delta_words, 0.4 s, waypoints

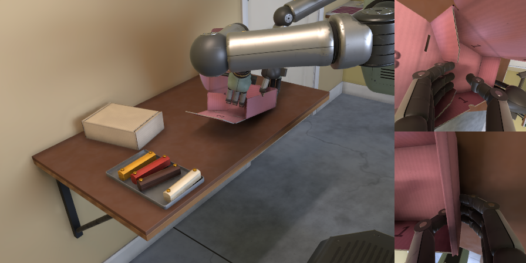R 214 670 1398, -23 95 -22, 53 31 79, 4, tips 0 -16 143, 23 6 145, 0 6 145, -23 5 145. L 95 592 1278, -6 84 54, 34 -50 80, 21, tips 0 21 145, 23 -19 147, 0 -18 146, -23 -20 147. Base. Camera 695, -4 49 87, 100 8 0

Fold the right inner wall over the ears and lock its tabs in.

R right 0 tipaway 0 close 4t500522489i500488495m500488494r500490495 L right 1 down 2 tipaway 0 open 1t500500500i500500500m500500499r500501499 B500500500
